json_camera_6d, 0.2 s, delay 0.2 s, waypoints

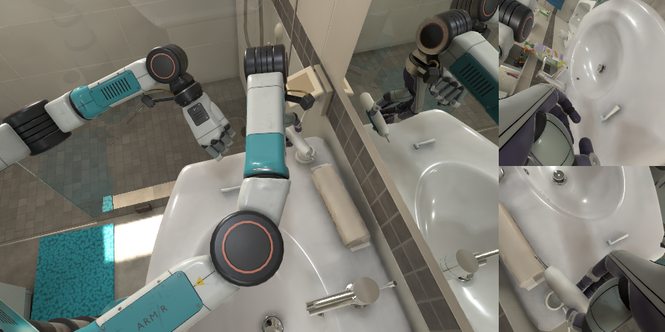R 100 -71 731, 61 8 79, -54 77 34, 24, tips 16 28 121, 21 67 123, 4 66 123, -13 63 119, -28 63 108. L -69 -44 738, 36 39 85, -37 -77 52, 9, tips 18 -28 104, 17 -68 105, 6 -36 87, -9 -31 78, -18 -32 70. Camera 1633, -1 -48 -88
{"right": {"position": [0.100, -0.071, 0.731], "rotation": [0.582, 0.629, -0.515, -0.536, 0.773, 0.340], "gripper": 0.024, "thumb": [0.016, 0.028, 0.121], "index": [0.021, 0.067, 0.123], "middle": [0.004, 0.066, 0.123], "ring": [-0.013, 0.063, 0.119], "little": [-0.028, 0.063, 0.108]}, "left": {"position": [-0.069, -0.044, 0.738], "rotation": [-0.855, 0.502, 0.128, -0.374, -0.770, 0.517], "gripper": 0.009, "thumb": [0.018, -0.028, 0.104], "index": [0.017, -0.068, 0.105], "middle": [0.006, -0.036, 0.087], "ring": [-0.009, -0.031, 0.078], "little": [-0.018, -0.032, 0.070]}}

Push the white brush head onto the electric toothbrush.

{"right": {"position": [0.100, -0.073, 0.731], "rotation": [0.578, 0.635, -0.513, -0.543, 0.768, 0.339], "gripper": 0.009, "thumb": [0.015, 0.044, 0.116], "index": [0.021, 0.057, 0.121], "middle": [0.004, 0.061, 0.121], "ring": [-0.012, 0.060, 0.119], "little": [-0.028, 0.063, 0.108]}, "left": {"position": [-0.054, 0.008, 0.744], "rotation": [-0.917, 0.352, 0.189, -0.233, -0.855, 0.463], "gripper": 0.009, "thumb": [0.017, -0.027, 0.104], "index": [0.017, -0.068, 0.105], "middle": [0.007, -0.037, 0.087], "ring": [-0.009, -0.031, 0.078], "little": [-0.018, -0.032, 0.071]}}
